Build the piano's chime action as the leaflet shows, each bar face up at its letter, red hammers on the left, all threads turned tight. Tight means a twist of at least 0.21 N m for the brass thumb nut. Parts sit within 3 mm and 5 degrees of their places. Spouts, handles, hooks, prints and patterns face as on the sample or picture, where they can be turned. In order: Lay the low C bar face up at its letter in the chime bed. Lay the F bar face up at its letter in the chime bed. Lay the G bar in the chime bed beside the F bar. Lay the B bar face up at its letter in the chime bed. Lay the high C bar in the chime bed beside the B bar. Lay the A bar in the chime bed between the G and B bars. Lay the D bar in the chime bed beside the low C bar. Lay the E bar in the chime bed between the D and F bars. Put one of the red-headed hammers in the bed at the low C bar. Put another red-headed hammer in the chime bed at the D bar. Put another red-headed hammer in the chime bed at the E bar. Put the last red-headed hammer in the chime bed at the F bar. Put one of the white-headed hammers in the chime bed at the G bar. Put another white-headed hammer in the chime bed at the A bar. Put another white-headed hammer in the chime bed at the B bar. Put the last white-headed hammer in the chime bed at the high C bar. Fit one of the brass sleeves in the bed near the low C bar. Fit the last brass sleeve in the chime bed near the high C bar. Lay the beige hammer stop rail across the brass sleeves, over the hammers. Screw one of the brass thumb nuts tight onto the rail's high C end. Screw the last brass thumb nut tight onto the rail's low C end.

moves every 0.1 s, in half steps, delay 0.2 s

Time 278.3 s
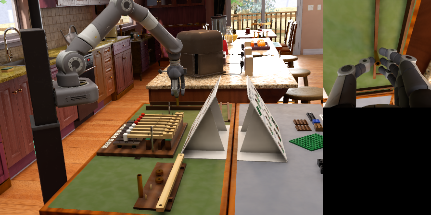C516 R516628780503599511520488597012t500482675i530513677m500517678r470515677e451499727

R500468500
R498482499
R500492500
hold
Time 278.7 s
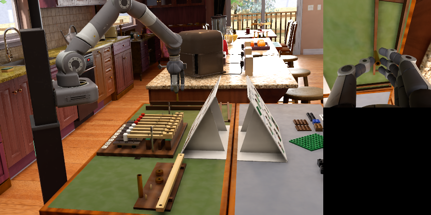C516 R516622780503599511520488597012t500482675i530513677m500517678r470515677e449496725

hold
R499490493
R498476483
R493460459
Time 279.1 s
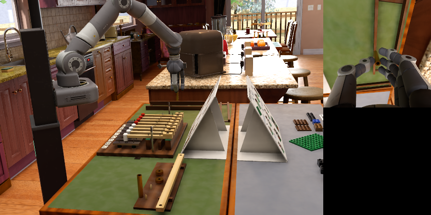C516 R516621780503599511520489597012t500482675i530513677m500517678r470515677e448495725

R489452439
R486450419
R485452409
R485454404
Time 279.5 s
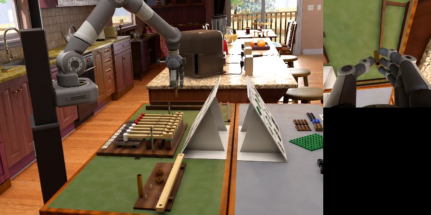C516 R514612770503599511520488597012t500482675i530513677m500517678r470515677e444489719

R484458402
R483462401
R484464399
R484466399
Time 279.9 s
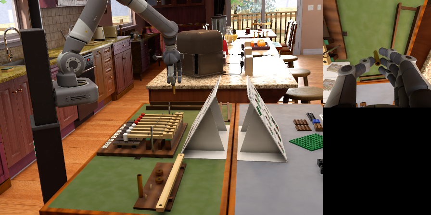C516 R510602746503599512520488597012t500482675i530513677m500517678r470515677e434477704

R484470399
R486474403
R486480412
R488486424
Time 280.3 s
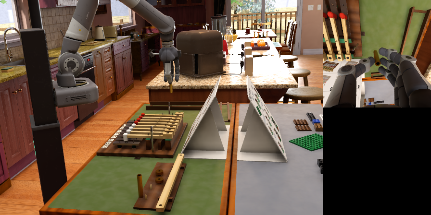C516 R507596726503599512520488597012t500482675i530513677m500517678r470515677e427473696

R491492435499500502500
R493500448
R493508459
R497510477
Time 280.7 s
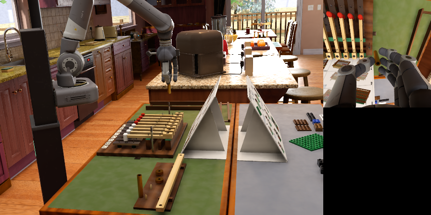C516 R505593710503599512520488597012t500482675i530513677m500517678r470515677e421470691

R499508493
R500506500
R500502500
hold
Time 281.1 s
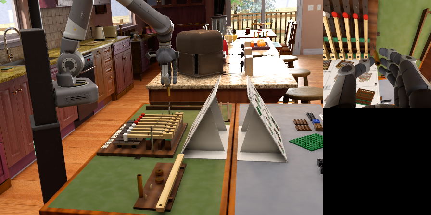C516 R504595706502599512520488597012t500482675i530513677m500517678r470515677e421470690

hold
hold
R500508500
R498516499
